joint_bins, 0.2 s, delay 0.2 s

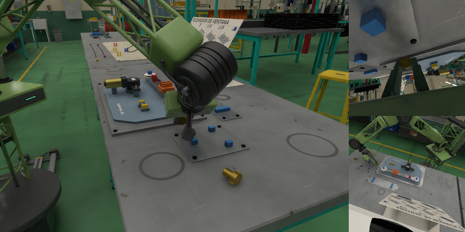R joints 9 57 67 31 90 38, 966 -19 25, -39 59 -71, -84 -55 0, 23. Torso joints 561. Base. Camera 1150 -559 301, -32 85 -42, 94 35 -1

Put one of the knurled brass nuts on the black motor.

128 123 125 128 135 132 0 128 128 128 128
